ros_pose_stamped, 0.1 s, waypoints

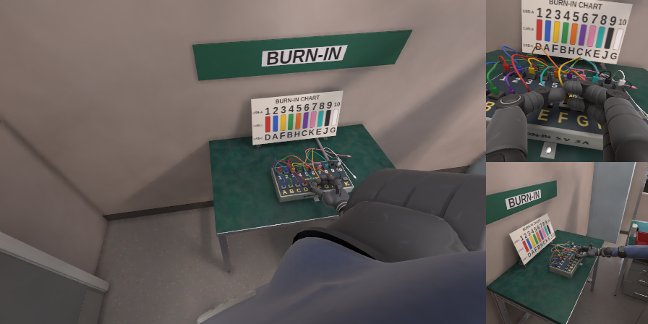R 406 -703 89, 89 -36 -27, -37 -93 4, 0, tips 0 -14 159, 15 3 159, -15 12 161. Base. Head -35 50. Camera 112 -52 954, 53 -36 -77, -57 -82 0
pose: {position: {x: 0.4062, y: -0.7031, z: 0.0892}, orientation: {x: 0.785, y: -0.138, z: 0.590, w: 0.127}}
gripper: {position: 0.0000}
thumb: {thumb_x: 0.0000, thumb_y: -0.0136, thumb_z: 0.1591}
index: {index_x: 0.0152, index_y: 0.0030, index_z: 0.1593}
middle: {middle_x: -0.0152, middle_y: 0.0118, middle_z: 0.1611}
base: {forward: 0.0000, left: 0.0000, turn_left: 0.000}
head: {pan: -0.610, tilt: 0.874}

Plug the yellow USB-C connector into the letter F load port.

pose: {position: {x: 0.4066, y: -0.7028, z: 0.0856}, orientation: {x: 0.793, y: -0.133, z: 0.579, w: 0.132}}
thumb: {thumb_x: 0.0000, thumb_y: -0.0058, thumb_z: 0.1541}
index: {index_x: 0.0152, index_y: -0.0004, index_z: 0.1572}
middle: {middle_x: -0.0152, middle_y: 0.0037, middle_z: 0.1569}
base: {forward: 0.0003, left: 0.0006, turn_left: 0.000}
head: {pan: -0.607, tilt: 0.873}
